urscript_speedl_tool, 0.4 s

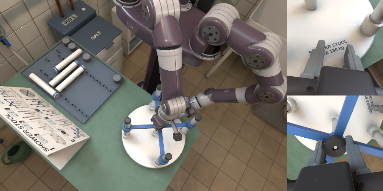R 152 770 227, 0 100 0, 84 0 54, 37. L 237 922 324, -80 53 -28, -33 0 94, 36. Base. Camera 968, 9 90 42, 99 -10 0

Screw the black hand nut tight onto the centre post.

speedl(in_tool([-0.001, -0.002, -0.002, 0.00, 0.00, 0.01]), a=5) # right
rq_move(125) # right
speedl(in_tool([0.000, 0.000, 0.000, 0.00, 0.00, 0.00]), a=5) # left
rq_move(156) # left
set_base([0.000, 0.000, 0.000])
